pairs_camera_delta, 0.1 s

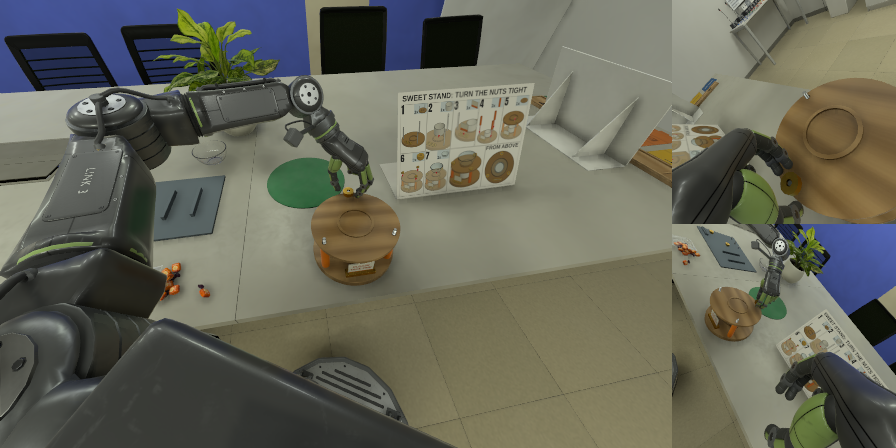R 437 -42 248, 1 66 75, -63 -58 51, 36, tips 15 21 125, 23 72 125, 6 73 125, -10 40 66, -22 39 60. L 30 -88 561, -1 64 77, -96 -22 18, 38, tips 15 -20 124, 24 -73 125, 7 -73 125, -10 -41 64, -22 -39 58. Base. Head 20 50. Camera 509, 0 -64 -77

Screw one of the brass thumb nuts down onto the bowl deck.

R: position x=+0 y=+0 z=+0 rotation rx=-0.1 ry=+0.0 rz=+0.0 grip=+1 thumb thumb_x=+0 thumb_y=+0 thumb_z=+0 index index_x=+0 index_y=+0 index_z=+0 middle middle_x=+0 middle_y=+0 middle_z=+0 ring ring_x=+0 ring_y=+0 ring_z=-1 little little_x=+0 little_y=+0 little_z=+0 | L: position x=+0 y=+0 z=-2 rotation rx=-0.1 ry=-14.4 rz=-17.3 thumb thumb_x=+0 thumb_y=+0 thumb_z=+0 index index_x=+0 index_y=+0 index_z=+0 middle middle_x=+0 middle_y=+0 middle_z=+0 ring ring_x=+0 ring_y=+0 ring_z=+1 little little_x=+0 little_y=+0 little_z=+1 | base forward=+0 left=+0 turn_left=+0.0
